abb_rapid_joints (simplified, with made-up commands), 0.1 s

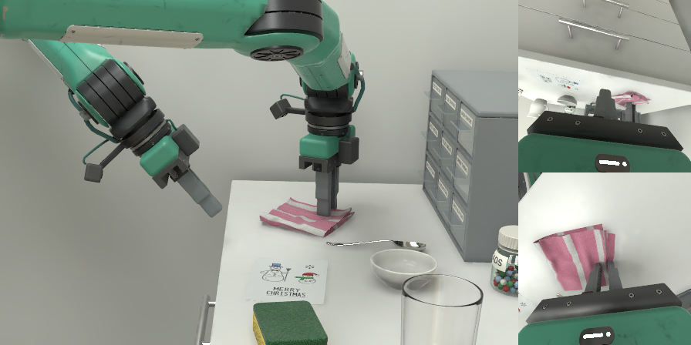R joints 86 24 -111 59 97 -67 106, 755 -221 16, 4 0 -100, 95 30 4, 14. L joints 83 2 -108 98 -141 56 -104, 538 -195 57, 48 -43 -76, 67 74 0, 0. Torso joints 625. Camera -222 -1052 440, 68 68 -28, 71 -70 2
T_ROB_R: MoveAbsJ [86.3,24.0,-110.5,58.6,97.3,-67.5,106.4], v10, fine, tool0;
T_ROB_R: g_MoveTo 13.6;
T_ROB_L: MoveAbsJ [83.0,2.3,-108.3,98.3,-141.4,55.7,-104.5], v10, fine, tool0;
T_ROB_L: g_MoveTo 0.0;
Set_torso [624.7];

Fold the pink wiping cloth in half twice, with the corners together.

T_ROB_R: MoveAbsJ [86.1,24.2,-110.6,58.7,97.2,-67.1,106.5], v20, fine, tool0;
T_ROB_R: g_MoveTo 13.2;
T_ROB_L: MoveAbsJ [83.0,2.3,-108.2,98.3,-141.4,55.7,-104.5], v10, fine, tool0;
T_ROB_L: g_MoveTo 0.4;
